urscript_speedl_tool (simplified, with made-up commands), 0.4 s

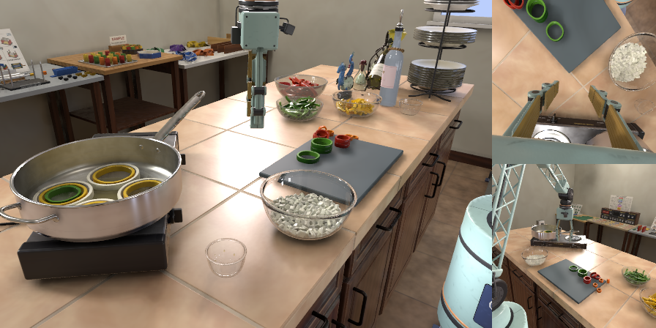R 24 302 931, -2 100 -1, 8 -1 -100, 82. Base. Camera 493, 0 43 90, 100 0 0

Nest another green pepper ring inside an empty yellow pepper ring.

speedl(in_tool([0.190, -0.105, 0.092, 0.00, 0.00, 0.00]), a=5)
rq_move(136)
set_base([0.000, 0.000, 0.000])
